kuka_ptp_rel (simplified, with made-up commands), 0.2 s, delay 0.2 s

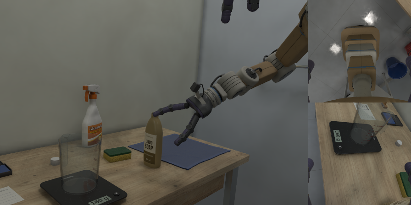R joints -6 58 -28 121 -1 -36 122, 430 -317 201, 81 19 -55, 42 -84 33, 126, tips 0 -74 146, 0 74 147. L joints 145 -15 -118 73 -63 62 -89, 347 -2 493, 0 0 -100, 0 -100 0, 126, tips 0 75 146, 0 -74 147. Torso joints 629. Camera 482 473 412, -1 -98 -18, -100 0 6

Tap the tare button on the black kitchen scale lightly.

R: PTP_REL {A1 1.76, A2 -4.10, A3 -1.00, A4 -2.48, A5 1.35, A6 -2.11, A7 -2.45}
